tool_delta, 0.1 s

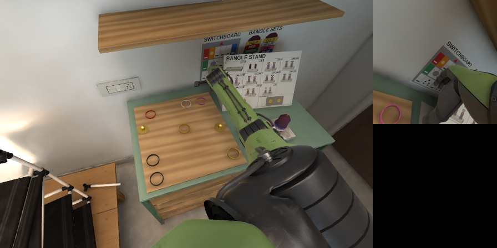R 133 579 708, 12 94 33, 5 -34 94, 74, tips 15 2 125, 21 91 126, 4 91 125, -13 92 122. Base. Head -37 53. Camera 750, 0 80 60, 100 0 0

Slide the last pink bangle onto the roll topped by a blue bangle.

R516512497515501512501t500500500i500500500m500500500r500500500 B500500500
